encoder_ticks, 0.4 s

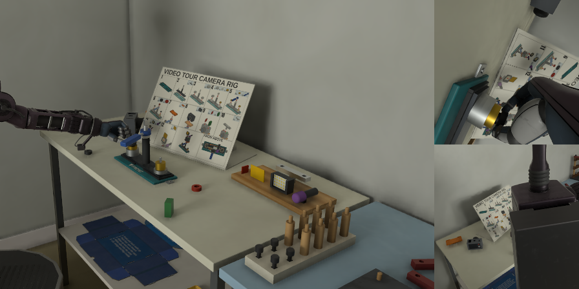R joints 11 -1 -39 65 -80 -28 16, 532 7 62, 80 -49 -34, 52 85 -1, 11, tips 12 22 104, 13 55 105, 5 37 54, -8 34 49, -18 33 45. Torso joints 764. Base. Camera 595 -1591 636, 14 93 -34, 99 -14 3
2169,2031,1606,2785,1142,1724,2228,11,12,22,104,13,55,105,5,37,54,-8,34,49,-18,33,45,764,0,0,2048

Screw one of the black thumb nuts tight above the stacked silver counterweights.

2166,2030,1610,2790,1148,1721,2219,0,17,57,88,19,24,89,5,38,53,-9,35,47,-18,35,43,764,0,0,2048
